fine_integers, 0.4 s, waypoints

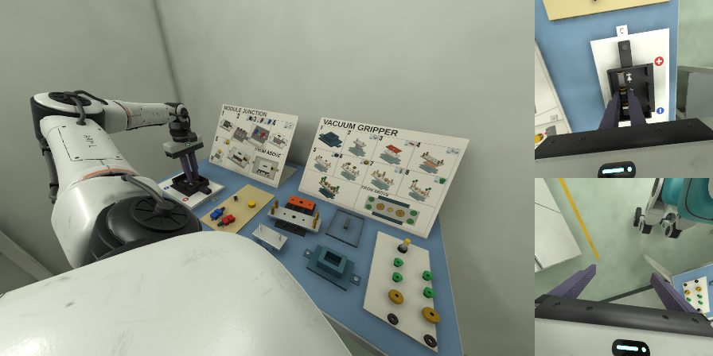R 321 -310 257, 0 0 -100, 0 100 0, 128. L 120 766 44, 0 0 -100, -88 -48 0, 18. Base. Head 63 33. Camera 111 79 444, 38 75 -55, 89 -46 0
32073,-31031,25688,11,31410,-1,12800,11978,76611,4386,-27029,15955,-40,1782,0,0,0,10976,5780

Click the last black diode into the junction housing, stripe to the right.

32074,-31032,25675,12,31410,1,12800,11999,76542,6342,-27064,15908,-42,1782,-20,-11,3,10970,5781
